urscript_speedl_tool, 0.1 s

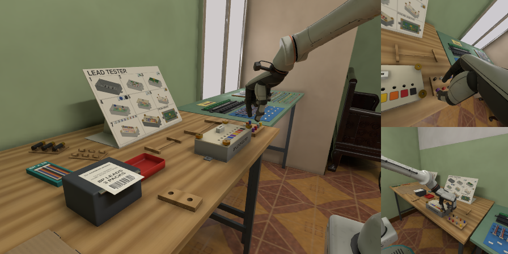R 262 223 870, -1 100 5, -28 -5 96, 17, tips 22 39 177, 22 93 178, 9 62 105, -14 57 94, -30 56 85. Base. Camera 317, 1 31 95, 100 -2 0

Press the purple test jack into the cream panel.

speedl(in_tool([-0.008, 0.015, 0.013, 0.01, 0.06, -0.74]), a=5)
rq_move(240)
set_thumb([0.000, 0.000, 0.000])
set_index([0.000, 0.000, 0.000])
set_middle([0.000, 0.000, 0.000])
set_ring([0.000, 0.000, 0.000])
set_little([0.000, 0.000, 0.000])
set_base([0.000, 0.000, 0.00])
